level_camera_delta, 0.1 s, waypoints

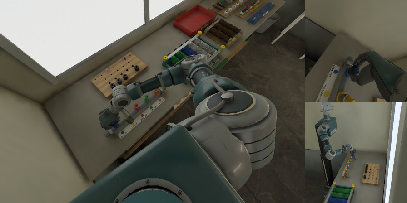R -212 643 153, -1 100 1, -84 -1 -54, 26, tips 15 26 124, 23 67 125, 6 66 125, -10 43 56, -22 42 51. Base. Head -34 66. Camera 753, 0 91 40, 100 0 0

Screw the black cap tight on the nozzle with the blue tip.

R499500500500570500485t501515496i499497499m500494498r500500500l501499501 B500500500 E501499
